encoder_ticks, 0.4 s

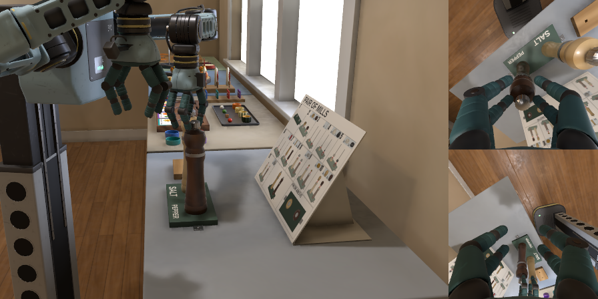R joints 117 95 -90 130 -74 112 51, 314 -361 342, 0 0 -100, -98 21 0, 48, tips 18 -32 131, 19 32 131, -19 32 131, -19 -32 131. L joints 94 -1 -89 92 -86 91 161, 357 -103 247, 0 0 -100, 37 93 0, 32, tips 18 24 131, 19 -24 131, -19 -24 131, -19 24 131. Torso joints 752. Base. Camera 572 -1211 542, -10 95 -31, 99 11 1
3375,3125,1029,3526,1211,3319,2626,48,18,-32,131,19,32,131,-19,32,131,-19,-32,131,3118,2038,1041,3096,1069,3087,3882,32,18,24,131,19,-24,131,-19,-24,131,-19,24,131,752,0,0,2048

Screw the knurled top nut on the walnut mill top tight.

3375,3125,1029,3527,1211,3319,2626,48,18,-32,131,19,32,131,-19,32,131,-19,-32,131,3118,2031,1041,3081,1068,3087,3873,32,18,24,131,19,-24,131,-19,-25,131,-19,24,131,752,0,0,2048
